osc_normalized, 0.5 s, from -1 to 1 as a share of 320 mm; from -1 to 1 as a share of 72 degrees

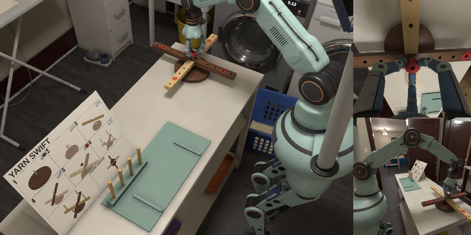R 514 -287 115, -7 8 -99, -72 69 11, 28, tips 0 -20 146, 19 11 146, -21 12 146. Base. Camera 160 992 1182, 21 -62 -76, -95 -32 0

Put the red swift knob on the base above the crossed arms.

[0.000, 0.000, -0.038, 0.000, 0.000, 0.000, 0.82, 0.000, 0.000, 0.000, 0.000, 0.000, 0.000, 0.000, 0.000, 0.000, 0.000, 0.000, 0.000]
